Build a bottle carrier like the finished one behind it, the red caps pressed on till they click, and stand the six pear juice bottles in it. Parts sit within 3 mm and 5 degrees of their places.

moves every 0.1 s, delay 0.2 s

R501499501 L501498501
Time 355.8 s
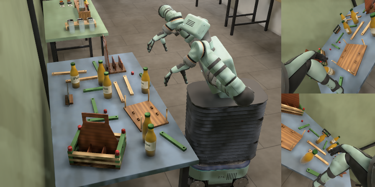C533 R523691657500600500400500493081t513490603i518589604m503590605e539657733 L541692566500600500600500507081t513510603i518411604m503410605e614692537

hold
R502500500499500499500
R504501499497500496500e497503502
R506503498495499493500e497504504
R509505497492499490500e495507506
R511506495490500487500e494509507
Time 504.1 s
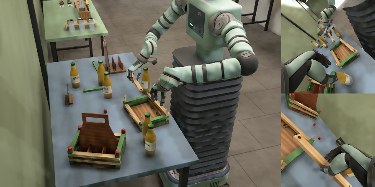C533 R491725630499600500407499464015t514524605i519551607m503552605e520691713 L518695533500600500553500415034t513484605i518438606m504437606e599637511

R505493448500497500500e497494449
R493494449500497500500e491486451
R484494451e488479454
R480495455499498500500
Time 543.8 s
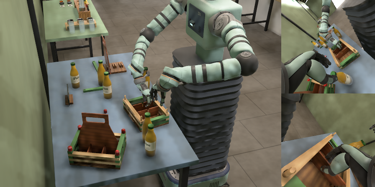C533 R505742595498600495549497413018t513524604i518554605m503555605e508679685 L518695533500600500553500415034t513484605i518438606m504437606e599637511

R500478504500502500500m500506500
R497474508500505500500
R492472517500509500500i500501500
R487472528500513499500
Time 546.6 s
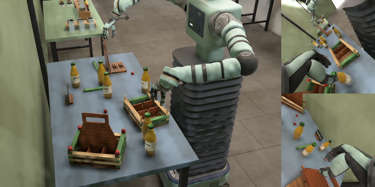C533 R448688703502600501415502447032t513517604i518562605m503562605e522630763 L518695533500600500553500415034t513484605i518438606m504437606e599637511

R487502525501510500500
R492509517500508500500
R496510510500505501500
hold
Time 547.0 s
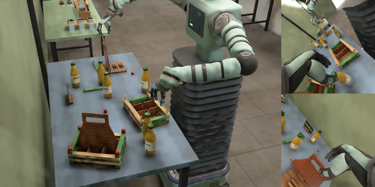C533 R440688718504600500406504465032t513517604i518562605m503562605e523630763 L518695533500600500553500415034t513484605i518438606m504437606e599637511

hold
hold
hold
hold
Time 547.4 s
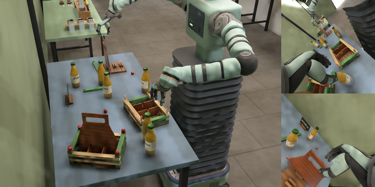C533 R440690720503600500405503468032t513517604i518562605m503562605e523630763 L518695533500600500553500415034t513484605i518438606m504437606e599637511

R502499499
hold
hold
hold
hold
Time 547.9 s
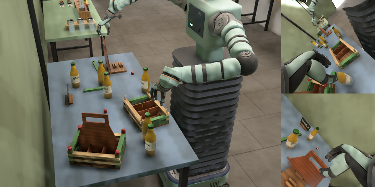C533 R440690719503600501405503468032t513517604i518562605m503562605e523630763 L518695533500600500553500415034t513484605i518438606m504437606e599637511

hold
R501498500
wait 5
R498506499501501497500t500505500i500495500m500495500
R495514498502501495500
R496521499t500505500i500495500m500495500
R499525500t500504500i500495500m500494500
R501527500500500500500t500504500i500495500m500495500
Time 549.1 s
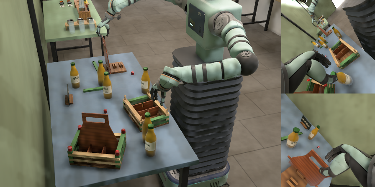C533 R439694719507600502405507468026t513520604i518558605m503558605e520633762 L518695533500600500553500415034t513484605i518438606m504437606e599637511

R502526500t500504500i500495500m500494500
R502519501t500504500i500495500m500494500
R501510501t500504500i500495500m500494500
R501504500t500504500i500495500m500494500
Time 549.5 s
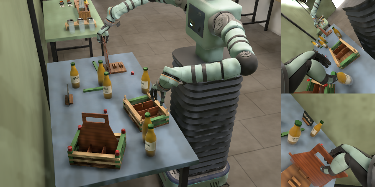C533 R438706719508600502406508468015t513525604i518553605m503552606e519640760 L518695533500600500553500415034t513484605i518438606m504437606e599637511

Rt500504500i500494500m500494500
Rt500504500i500494500m500495500
Rt500505500i500495500
Rt501510497i500493497m500496498
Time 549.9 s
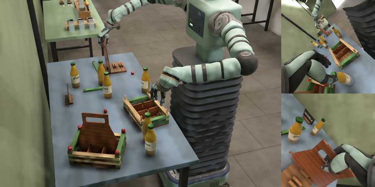C533 R438709719508600502405508468005t513529605i518547606m503545606e518641759 L518695533500600500553500415034t513484605i518438606m504437606e599637511

Rt502521491i499487493m501493495
Rt503529484i498482489m501490493
Rt503528485i498484490m501491494
Rt504529485i497481490m501489494
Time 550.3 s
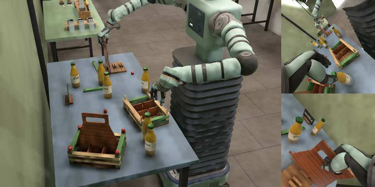C533 R438709719508600502405508468000t513530605i518543606m503543606e519641759 L518695533500600500553500415034t513484605i518438606m504437606e599637511

Rt504528486i498484493
Rm501488494
Ri498484492
hold
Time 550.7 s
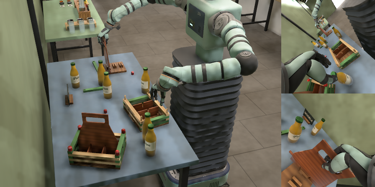C533 R438709719508600502405508468000t513532604i518544605m502543605e519641759 L518695533500600500553500415034t513484605i518438606m504437606e599637511

Rt503528486
hold
hold
hold
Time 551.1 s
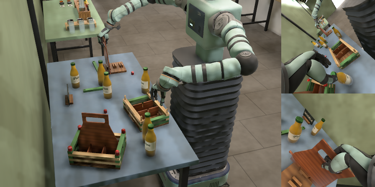C533 R438709719508600502405508468000t514532604i519544605m505543605e519641759 L518695533500600500553500415034t513484605i518438606m504437606e599637511

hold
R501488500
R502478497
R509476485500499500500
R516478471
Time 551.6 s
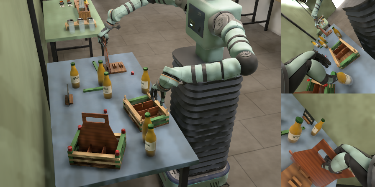C533 R438707719508600502405508468000t514532604i519544605m506543606e519640760 L518695533500600500553500415034t513484605i518438606m504437606e599637511

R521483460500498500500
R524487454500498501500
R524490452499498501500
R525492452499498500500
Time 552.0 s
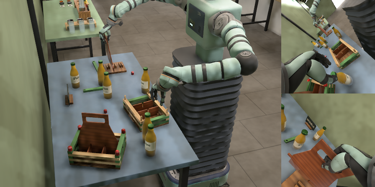C533 R444699708507600503406508467000t514532604i519544605m506543606e518636760 L518695533500600500553500415034t513484605i518438606m504437606e599637511

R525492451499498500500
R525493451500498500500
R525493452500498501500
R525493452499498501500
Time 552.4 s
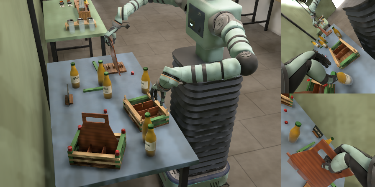C533 R454695686506600502407506464000t514532604i519544605m506543606e514639756 L518695533500600500553500415034t513484605i518438606m504437606e599637511

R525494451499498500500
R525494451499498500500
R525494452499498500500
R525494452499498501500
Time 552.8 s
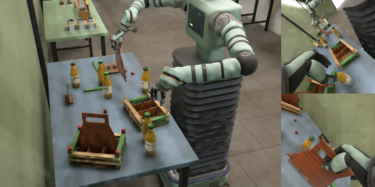C533 R465693664504600502408505462000t514532604i519544605m506543606e505645745 L518695533500600500553500415034t513484605i518438606m504437606e599637511

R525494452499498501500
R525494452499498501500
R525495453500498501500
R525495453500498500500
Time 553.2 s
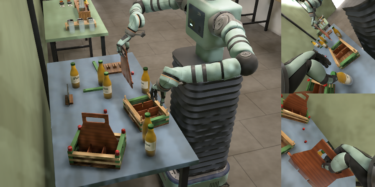C533 R475692643503600501409503459000t514532604i519544605m506543606e496650727 L518695533500600500553500415034t513484605i518438606m504437606e599637511

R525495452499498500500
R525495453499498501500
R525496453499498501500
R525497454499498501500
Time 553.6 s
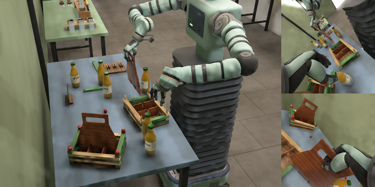C533 R486690621502600501410503457000t514532604i519544605m506543606e491652704 L518695533500600500553500415034t513484605i518438606m504437606e599637511

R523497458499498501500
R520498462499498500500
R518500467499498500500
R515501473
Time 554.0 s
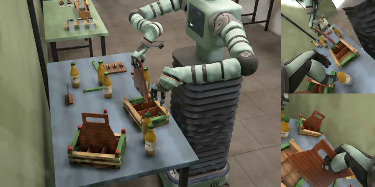C533 R497689598501600501411501454000t514532604i519544605m506543606e494651678 L518695533500600500553500415034t513484605i518438606m504437606e599637511

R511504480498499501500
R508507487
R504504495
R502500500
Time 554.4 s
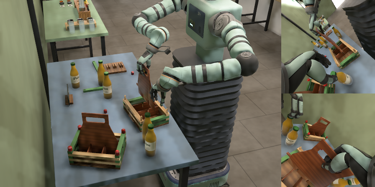C533 R503691587500600501412500452000t514532604i519544605m506543606e498652669 L518695533500600500553500415034t513484605i518438606m504437606e599637511

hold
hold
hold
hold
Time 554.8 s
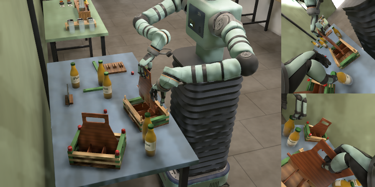C533 R504692585500600500412500452000t514532604i519544605m506543606e499653668 L518695533500600500553500415034t513484605i518438606m504437606e599637511

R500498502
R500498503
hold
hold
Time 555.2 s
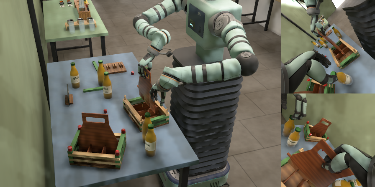C533 R503692585500600500412500452000t514532604i519544605m506543606e499653668 L518695533500600500553500415034t513484605i518438606m504437606e599637511

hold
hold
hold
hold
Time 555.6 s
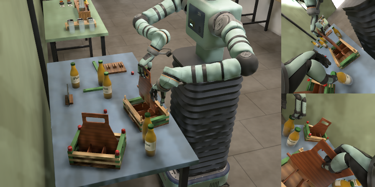C533 R503692586500600500412500452000t514532604i519544605m506543606e499653668 L518695533500600500553500415034t513484605i518438606m504437606e599637511

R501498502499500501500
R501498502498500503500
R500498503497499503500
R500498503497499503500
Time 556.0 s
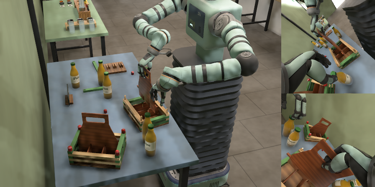C533 R503692586499600499412499452000t514532604i519544605m506543606e499653668 L518695533500600500553500415034t513484605i518438606m504437606e599637511

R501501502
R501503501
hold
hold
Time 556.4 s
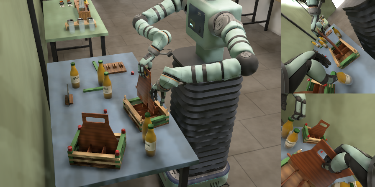C533 R503693586495600496413494451000t514532604i519544605m506543606e498654670 L518695533500600500553500415034t513484605i518438606m504437606e599637511

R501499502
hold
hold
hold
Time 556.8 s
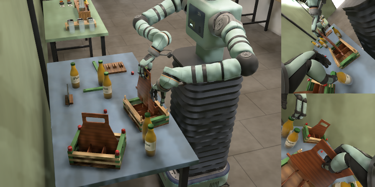C533 R503694586495600496413494451000t514532604i519544605m506543606e499654670 L518695533500600500553500415034t513484605i518438606m504437606e599637511

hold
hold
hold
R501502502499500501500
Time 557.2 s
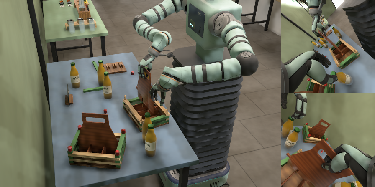C533 R503694586495600496413494451000t514532604i519544605m506543606e499654670 L518695533500600500553500415034t513484605i518438606m504437606e599637511

R501506502
hold
R501500501
hold
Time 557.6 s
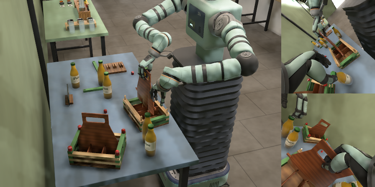C533 R503695586495600495413493451000t514532604i519544605m506543606e499655670 L518695533500600500553500415034t513484605i518438606m504437606e599637511

hold
hold
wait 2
R501507502
R501516501
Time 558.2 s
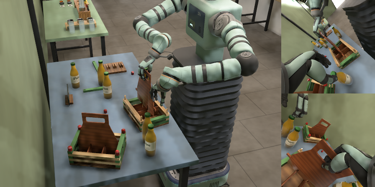C533 R503696586495600495413493451000t514532604i519544605m506543606e499655670 L518695533500600500553500415034t513484605i518438606m504437606e599637511

R501516501
R501510502
R501504502
hold
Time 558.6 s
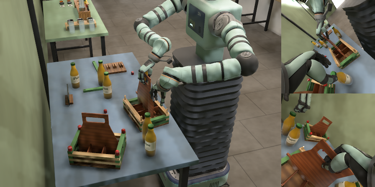C533 R503702586495600495413493451000t514532604i519544605m506543606e500658670 L518695533500600500553500415034t513484605i518438606m504437606e599637511

hold
hold
hold
hold
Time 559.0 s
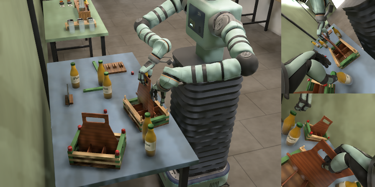C533 R503703586495600495413493451000t514532604i519544605m506543606e500659671 L518695533500600500553500415034t513484605i518438606m504437606e599637511

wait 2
R501505501500501500500
R501512502
R501512502500501501500
R501509502
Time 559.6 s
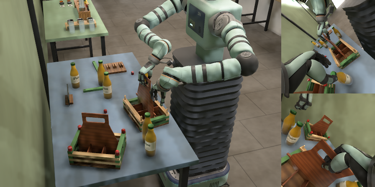C533 R503705586495600495412493452000t514532604i519544605m506543606e501660670 L518695533500600500553500415034t513484605i518438606m504437606e599637511

R501504501
hold
hold
Rt503522490i498488494m499491495
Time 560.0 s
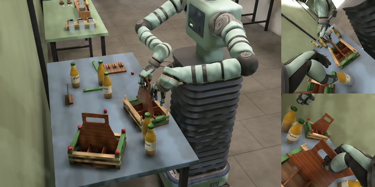C533 R503709586494600495412492453000t514532604i519544605m506543606e502662670 L518695533500600500553500415034t513484605i518438606m504437606e599637511

R500498502t501508498i499496499m500497499
Rt500499500i500501500m500501500
Ri500501500
Rt500498499i500502499m500502499
Rt500498500i500502500m500502500
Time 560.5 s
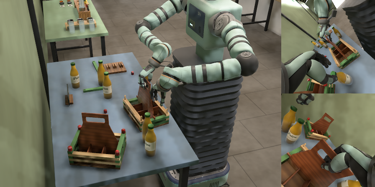C533 R503709586494600495412492453002t515530605i519545606m506545606e502662671 L518695533500600500553500415034t513484605i518438606m504437606e599637511

Rt499495500i500507500m500508500
R501498501t499492500i500509500m499509500
Rt499495500i499507500
Rt499498500m498504500
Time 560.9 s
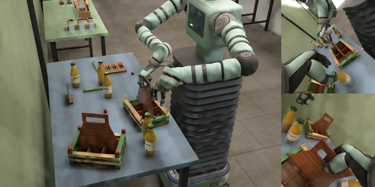C533 R503709586494600495412492453010t514527604i519550606m506549606e502662671 L518695533500600500553500415034t513484605i518438606m504437606e599637511

R501497501t499499500i499502500m498502500
R501489501t499494500i500507500m499507500e497493499
R501478501t500488500i500512500m499512500e495488498
R500465501t500489500i500511500m500511500e494485498
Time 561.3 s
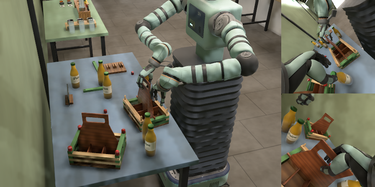C533 R503708586494600495412492453020t513523604i518555606m504555606e502662670 L518695533500600500553500415034t513484605i518438606m504437606e599637511

R499458504e492482499
R492462517
R483473531501501500500
R476486542502502500500
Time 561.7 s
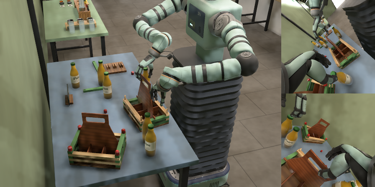C533 R503693587494600495412492452043t513512604i518567606m504567606e499655670 L518696533500600500553500415034t513484605i518438606m504437606e599637511

R473496547503502500500
R472501548503501500500
R473504548503501500500
R473506547502502500500
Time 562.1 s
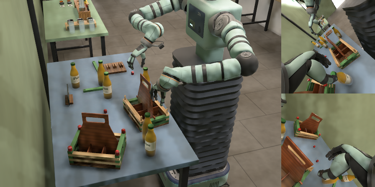C533 R490689608494600498411494454044t513511604i518567606m504567606e492652691 L518695533500600500553500415034t513484605i518438606m504437606e599637511

R473506547502502501500
R473506547503501501500
R473507547503501500500
R473508547502502500500
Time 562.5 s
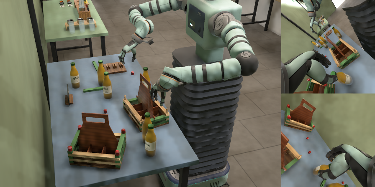C533 R479691626493600501411494456044t513511604i518567606m504567606e492652707 L518695533500600500553500415034t513484605i518438606m504437606e599637511

R473508547502502500500e511491541
R473508547502502500500
R473508547502501501500
R473509547502501501500
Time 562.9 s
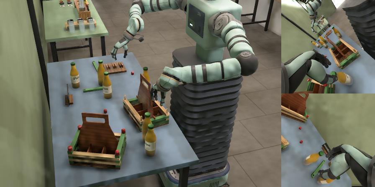C533 R467695646494600505410496457044t513511604i518567606m504567606e496649727 L518695533500600500553500415034t513484605i518438606m504437606e599637511

R473510546503502500500
R474510545
R474511545502501501500
R474513546502502501500
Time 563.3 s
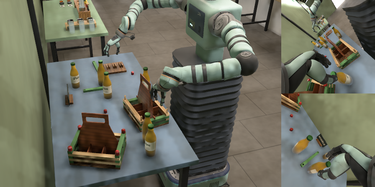C533 R455700666494599508409497459044t513511604i518567606m504567606e503646741 L518695533500600500553500415034t513484605i518438606m504437606e599637511

R474514546502502500500
R474515545502501500500
R475517544502501501500e505498506
R475520543502502501500
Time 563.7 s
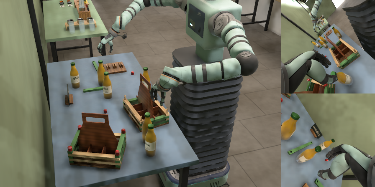C533 R443706686494599511408498461044t513511604i518567606m504567606e508644749 L518695533500600500553500415034t513484605i518438606m504437606e599637511

R476522541502502500500
R477526540503501500500
R479528537503501501500
R482531532502502501500
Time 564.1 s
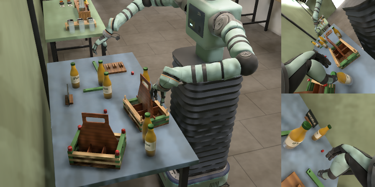C533 R432716705494599514407500463044t513511604i518567606m504567606e510644751 L518695533500600500553500415034t513484605i518438606m504437606e599637511

R485533526
R489533519502501501500
R494532512
R498527506502501500500
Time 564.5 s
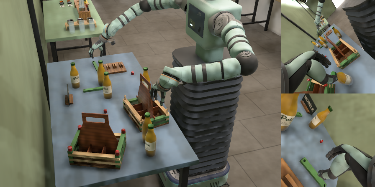C533 R424730719494598517407500464044t513511604i518567606m504567606e508651746 L518695533500600500553500415034t513484605i518438606m504437606e599637511

R499521502
R500512500
hold
hold
